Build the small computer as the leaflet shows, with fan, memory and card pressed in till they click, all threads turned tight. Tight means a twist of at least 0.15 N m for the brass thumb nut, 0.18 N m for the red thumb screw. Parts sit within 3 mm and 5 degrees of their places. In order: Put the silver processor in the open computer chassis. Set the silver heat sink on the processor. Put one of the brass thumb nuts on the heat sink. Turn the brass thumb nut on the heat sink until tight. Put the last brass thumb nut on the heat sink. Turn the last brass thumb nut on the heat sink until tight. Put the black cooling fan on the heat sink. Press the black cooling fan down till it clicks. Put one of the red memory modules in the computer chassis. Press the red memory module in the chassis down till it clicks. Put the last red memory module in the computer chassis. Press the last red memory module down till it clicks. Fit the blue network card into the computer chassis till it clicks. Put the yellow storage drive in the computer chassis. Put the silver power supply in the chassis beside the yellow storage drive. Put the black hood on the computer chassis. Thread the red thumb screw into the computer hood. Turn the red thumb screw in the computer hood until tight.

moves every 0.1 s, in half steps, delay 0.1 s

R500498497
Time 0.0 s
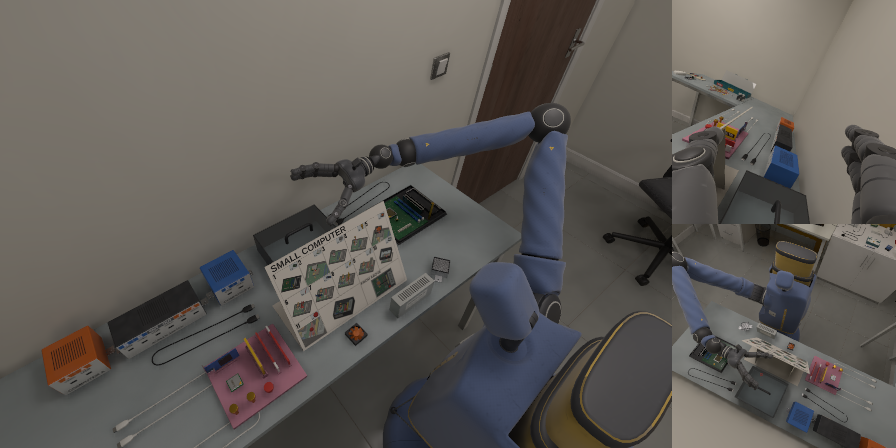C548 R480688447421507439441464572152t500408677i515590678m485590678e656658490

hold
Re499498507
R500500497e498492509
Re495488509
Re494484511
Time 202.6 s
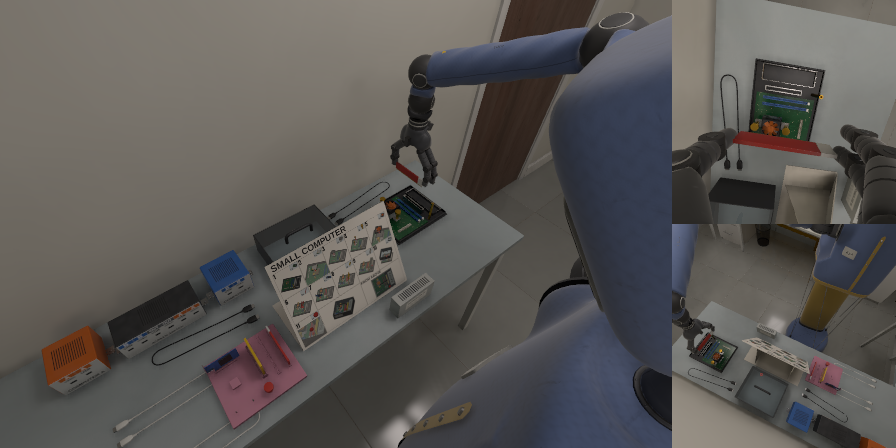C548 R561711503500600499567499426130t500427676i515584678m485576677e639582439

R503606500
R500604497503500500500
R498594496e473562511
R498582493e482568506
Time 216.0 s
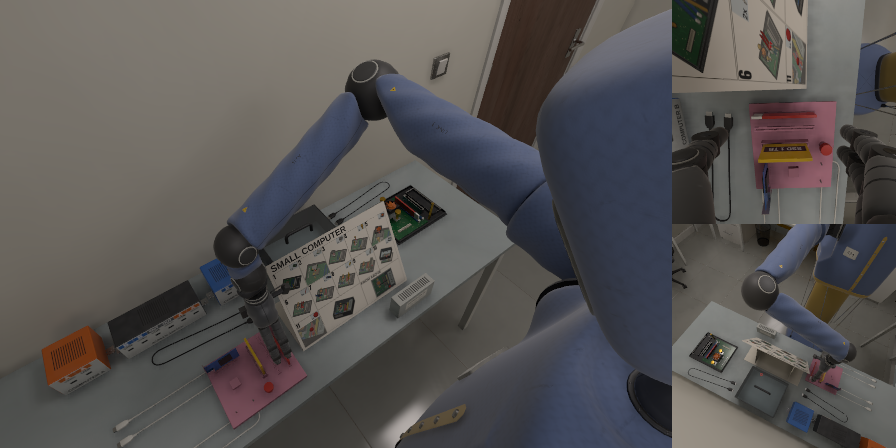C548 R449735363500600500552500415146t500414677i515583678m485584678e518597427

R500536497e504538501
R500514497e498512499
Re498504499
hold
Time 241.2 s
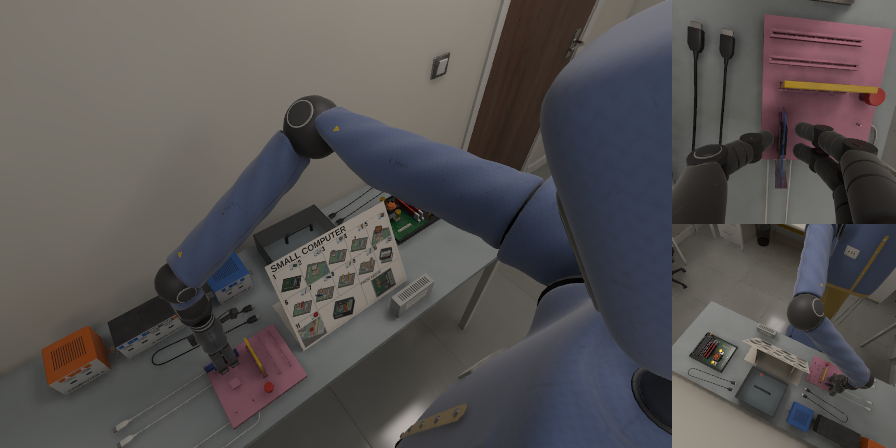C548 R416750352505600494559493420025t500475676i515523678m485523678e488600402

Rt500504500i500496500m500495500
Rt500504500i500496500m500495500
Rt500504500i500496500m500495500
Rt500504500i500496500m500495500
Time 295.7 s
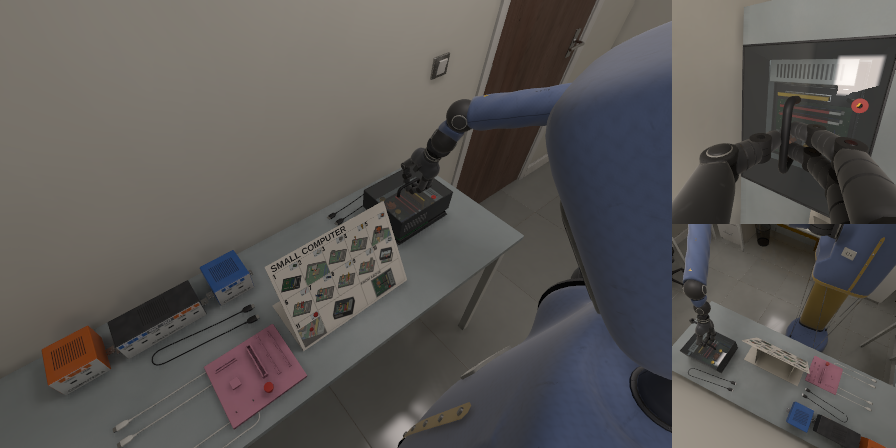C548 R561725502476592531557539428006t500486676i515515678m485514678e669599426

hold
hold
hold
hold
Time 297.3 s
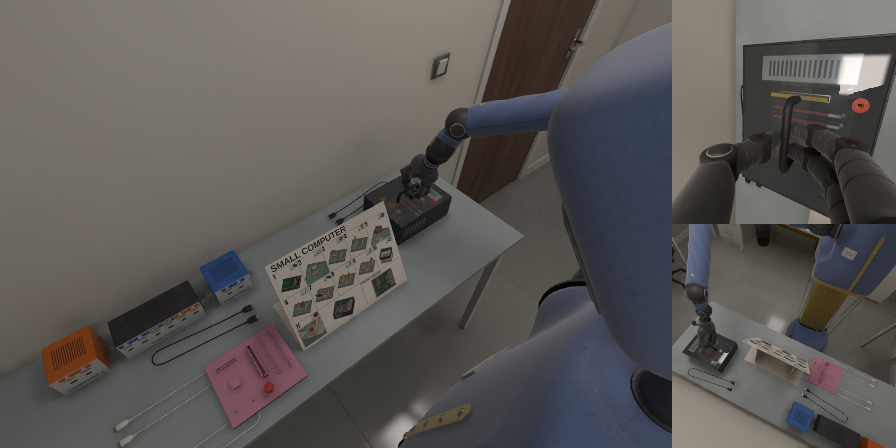C548 R561731502476592531557540428006t500486676i515515677m485514678e667601427

R501500496
hold
R500498497
hold
hold
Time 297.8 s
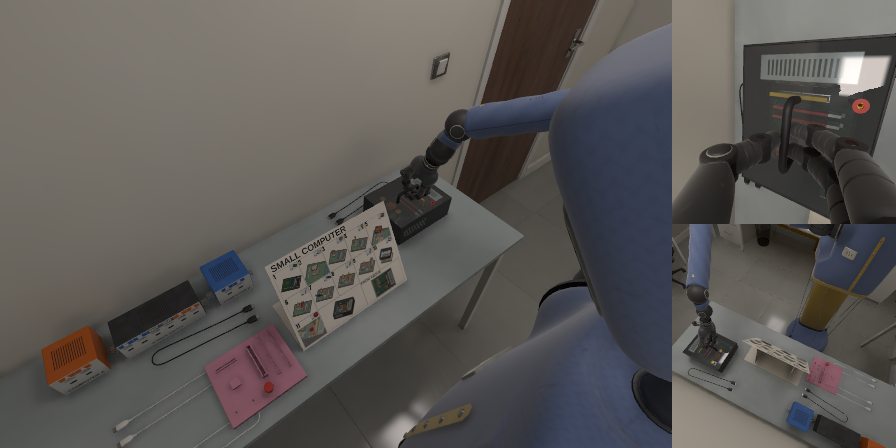C548 R561732502476592531557540428006t500486676i515515677m485514678e667601427

R500494497
hold
R500494497
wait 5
R500492497
hold
hold
hold
R500496497t500512495i500489496m500488496
Rt500505498i500496498m500495498
Rt500499500i500501500m500501500
Rt500498500i500502500m500502500
Rt500497500i500503500m500503500
Rt500496500i500504500m500504500
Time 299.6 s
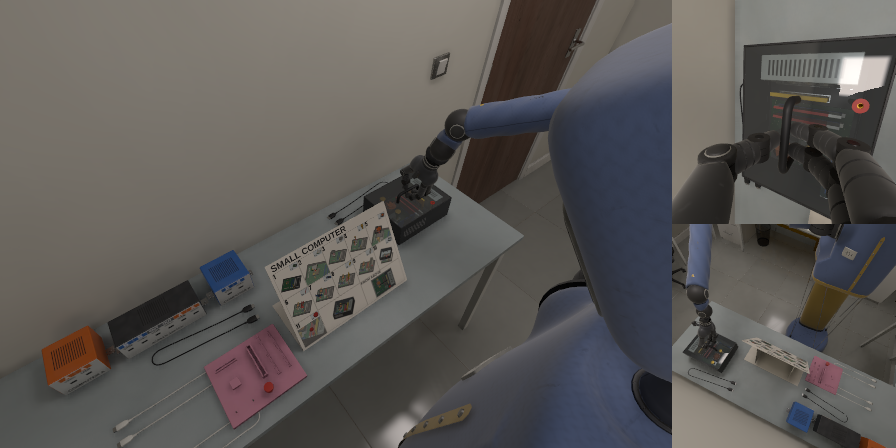C548 R561732502476592531557540428010t500484677i515517678m485516679e667601427

Rt500494500i500505500m500505500
Ri500502501
hold
hold
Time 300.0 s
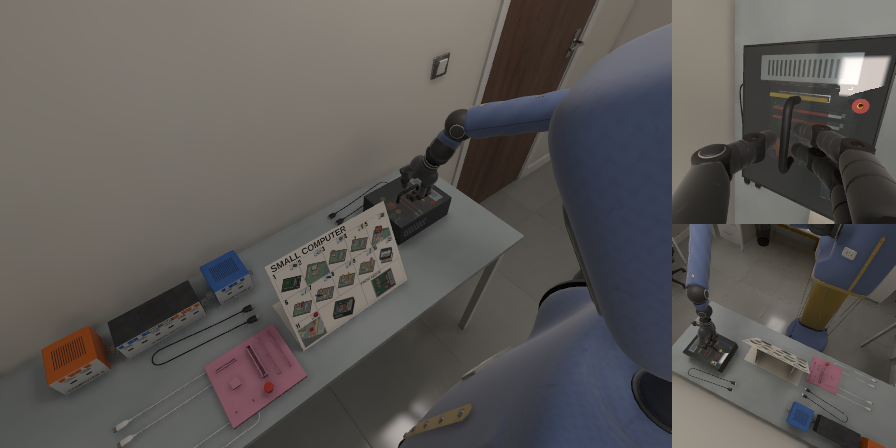C548 R561732502476592531557540428020t500479677i515521678m485521679e667601427

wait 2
R500474497t500493500i500507500m500507500
R498450496t500491500i500509500m500508500
R498422496t500493500
R500402497
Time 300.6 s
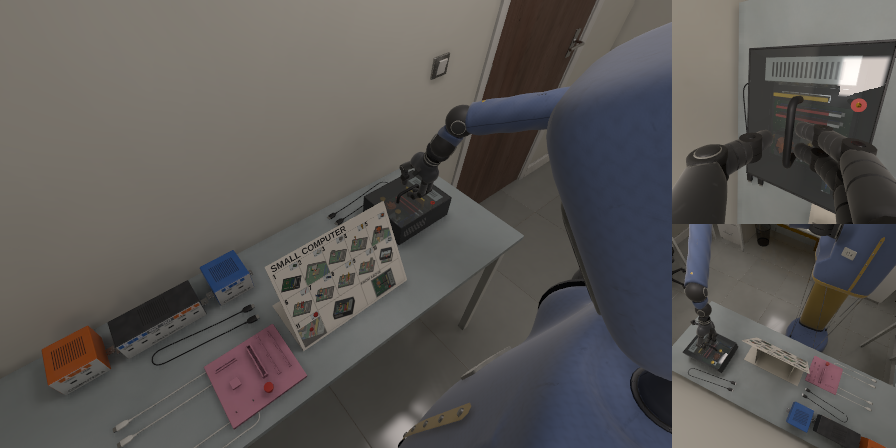C548 R561727502476592532557540428031t500472677i515526678m485526679e668600426

R498390499
R497388497498500499500e509476492
R495390493e508474493
R489392488
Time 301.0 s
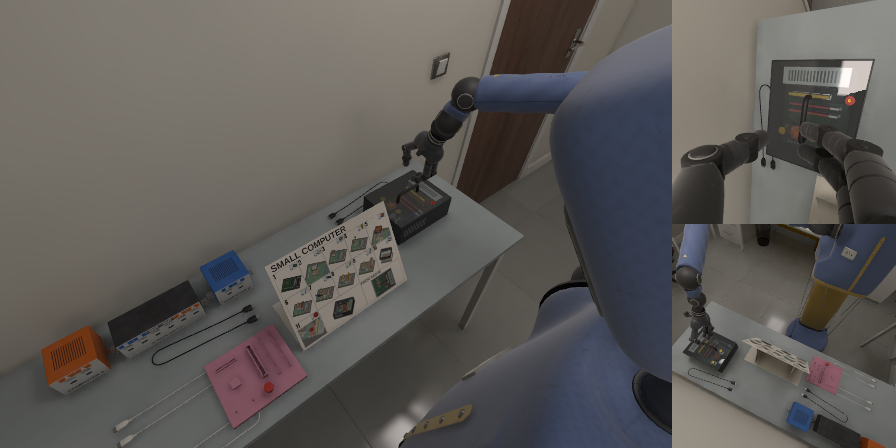C548 R561705502476592532557540428038t500469677i515530679m485529679e673596423

R475406467501496498500
R458426440504492498500
R448450422505488497500
R441470414504488495500
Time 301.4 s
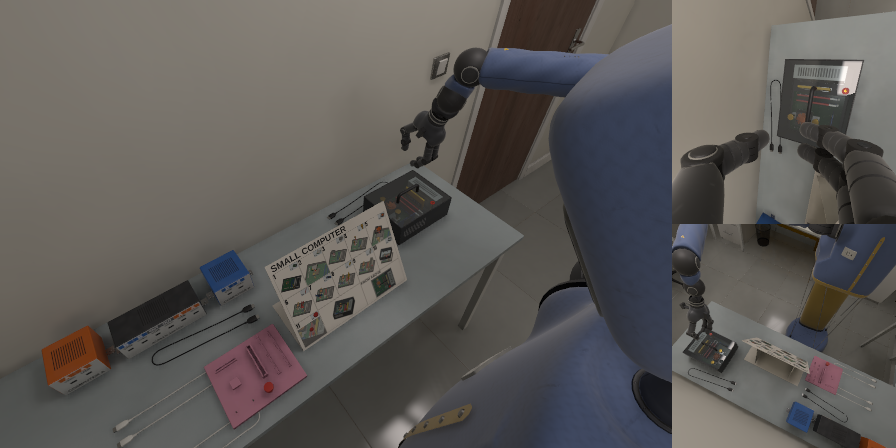C548 R556686495475591532559541430038t500469677i515530679m485529679e675592422

R437486410504486495500e477484515
R437496410505486497500
R438500408505484497500
R438506408505482497500
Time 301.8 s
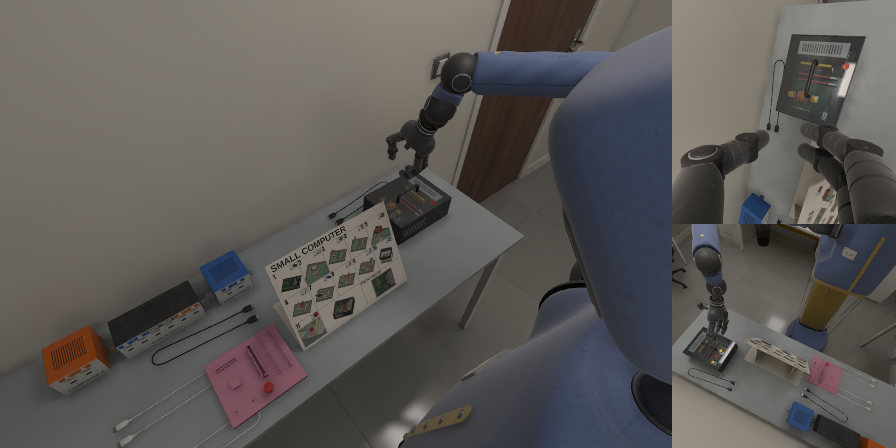C548 R544682476475591534567542439038t500469677i515530679m485529679e670589425

R438508408505482497500
R438512408505482497500e445488530
R439512410505482494500e441482532
R439512410505480494500e428486534
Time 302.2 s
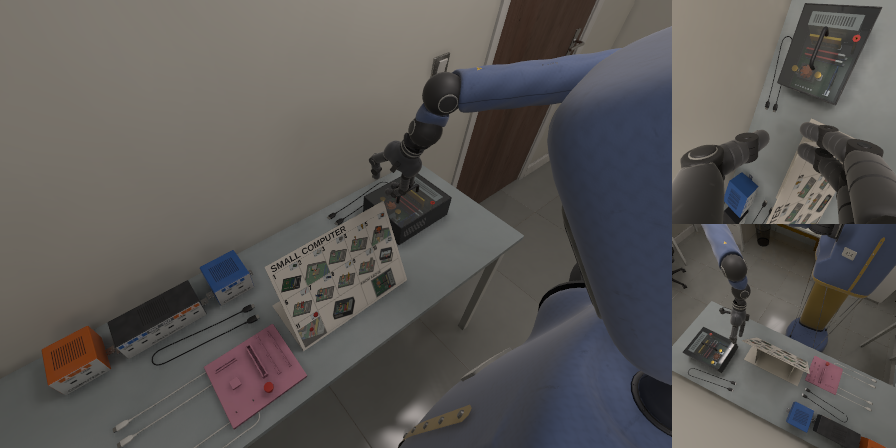C548 R532684459473590535575542449038t500469677i515530679m485529679e659587431

R441514408503480493500e420490535
R439514410503480493500e413488535
R439514410503480493500e398486533
R438514408503480490500
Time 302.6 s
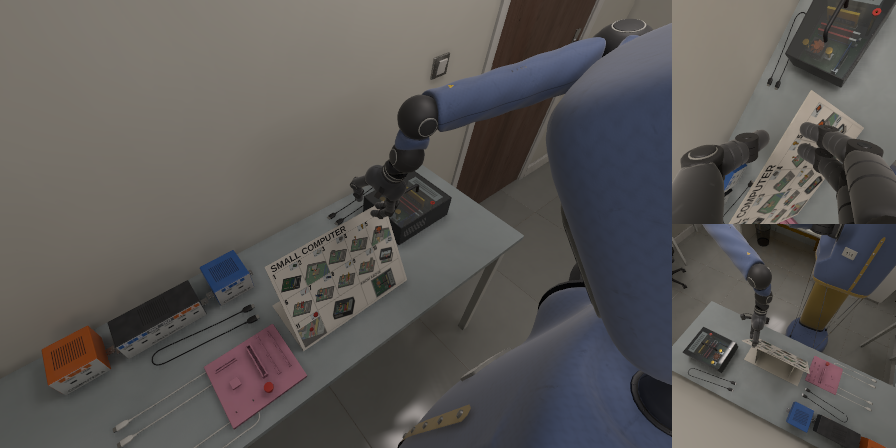C548 R518688437473590535584540464038t500469677i515530679m485529679e640583439

R438514408502478488500
R437512410500478490500
R439512410499478489500e372484515
R441514411497480487500
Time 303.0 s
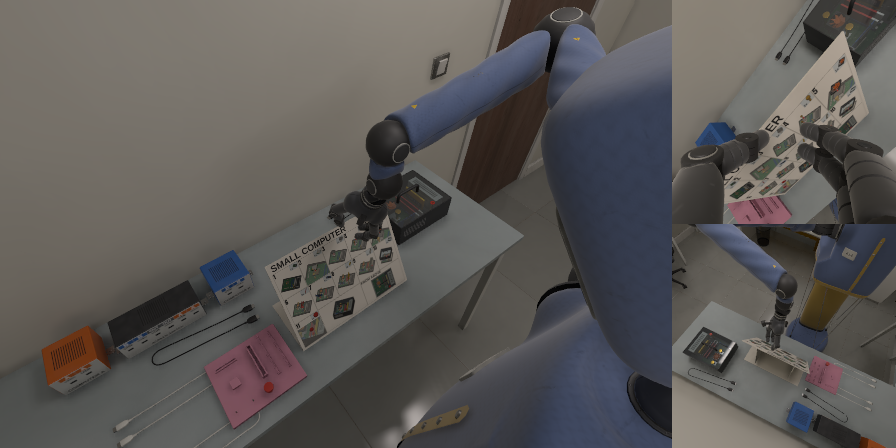C548 R504692418474591533592534479038t500469677i515530679m485529679e611580446

R438512411496480486500
R438514411496478486500
R438512411496478486500e375498489
R439514410493478487500e385498484
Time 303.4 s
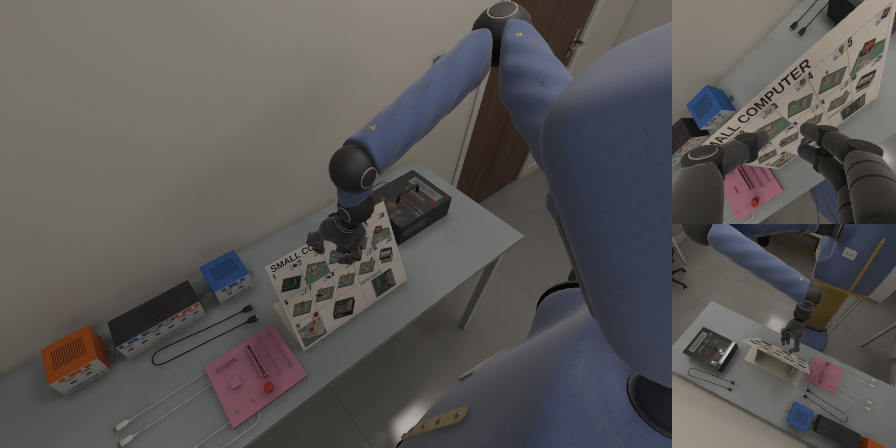C548 R491695398479594527597524493038t500469677i515530679m485529679e579577446

R441512411492480488500e391506479
R441512414492480488500e392492471
R440514415492480488500e394470463
R438516414490480487500e398488461
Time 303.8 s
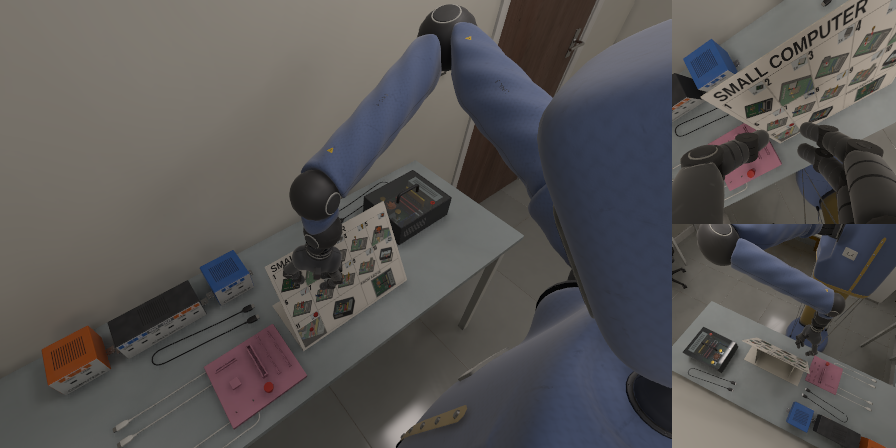C548 R480699381484597521599515506038t500469677i515530679m485529679e551575440

R440518412489482488500e410514465
R440522412489482491500e415524465
R441528414489482491500
R442530416489484491500
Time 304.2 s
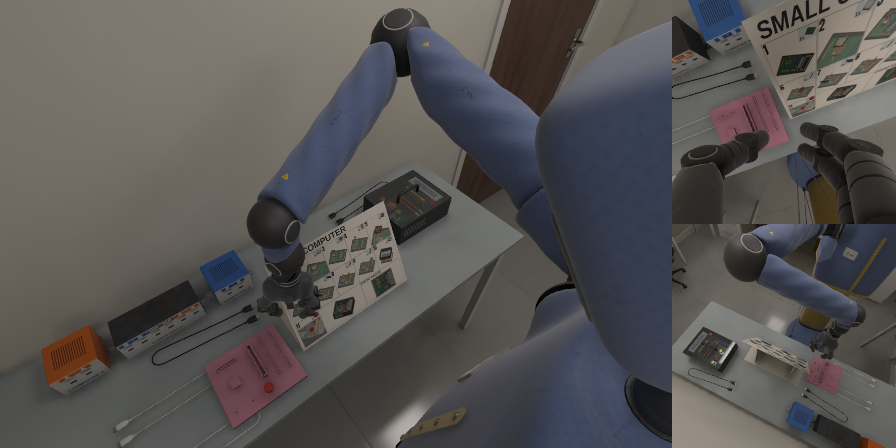C548 R466704360492599511598506521038t500469677i515530679m485529679e528574430

R443538418489486491500
R446548420491486492500
R453560428492488494500
R461574443493490497500e447564464
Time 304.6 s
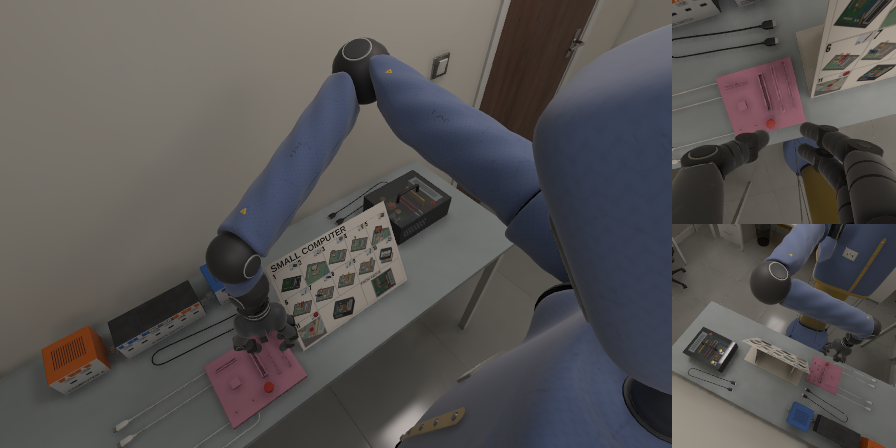C548 R455711344498600504595501531038t500469677i515530679m485529679e510584420

R478590464496494499500
R493600484
R503596497e505592504
R503580500e509586502
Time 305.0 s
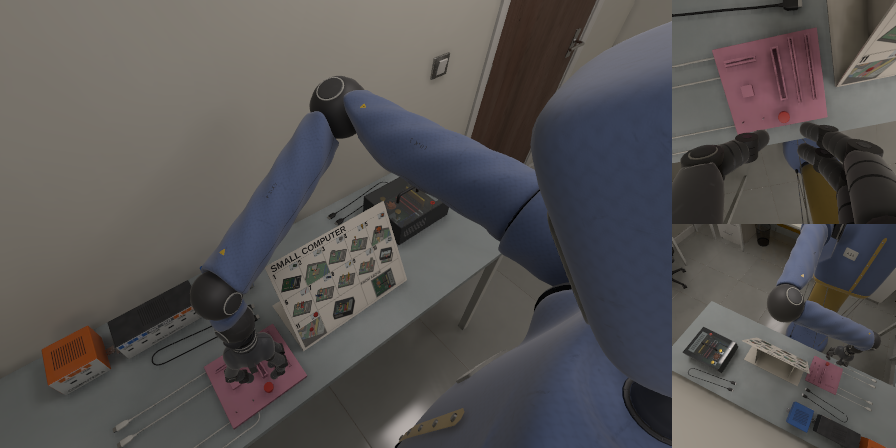C548 R448732333502600500593498537038t500469677i515530679m485529679e501599414

R503562500e507560501
R501542498
R501522496
R500504497
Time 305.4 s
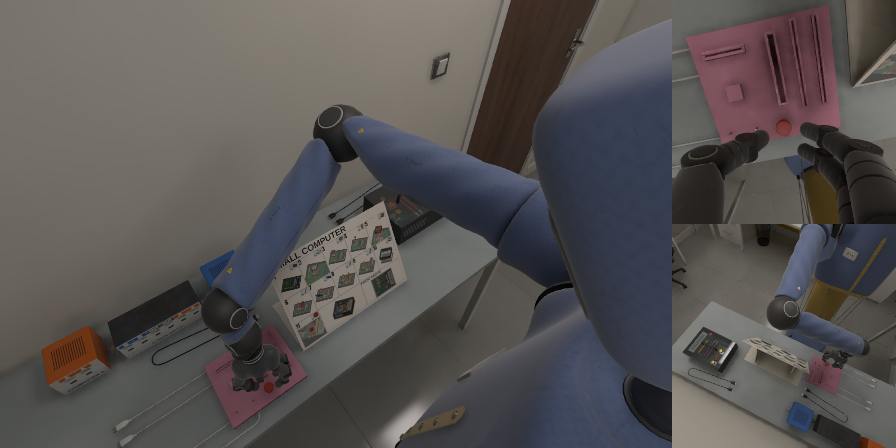C548 R448747334501600500593499537038t500469677i515530679m485529679e501613414

hold
hold
hold
R500498497
